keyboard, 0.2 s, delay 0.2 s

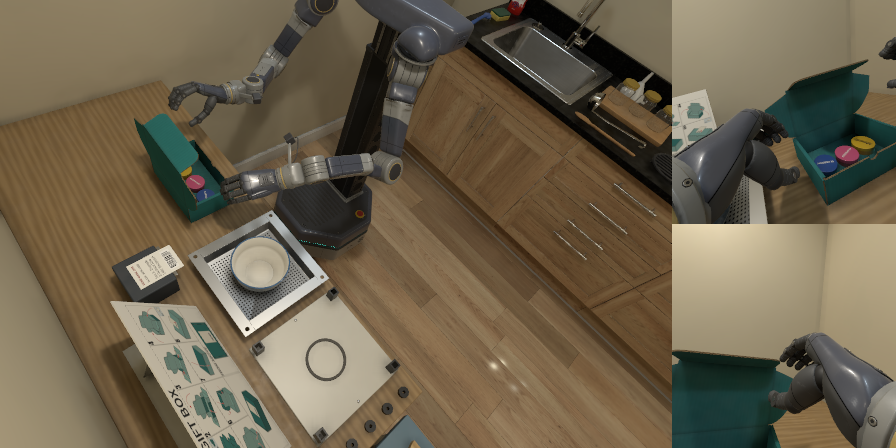R -265 813 857, -53 42 -74, -61 -80 -2, 49, tips 15 15 124, 21 79 125, 4 79 125, -13 80 122, -27 82 109. L -103 889 679, -60 79 16, 73 45 52, 49, tips 15 -15 124, 21 -79 125, 4 -79 125, -13 -80 121, -28 -82 109. Base. Camera 1814, 17 82 55, 98 -21 0

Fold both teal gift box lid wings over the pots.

R> a17 f1 w16 k3 q1 l7 L> a3 r11 s13 i6 q4 j3 x1
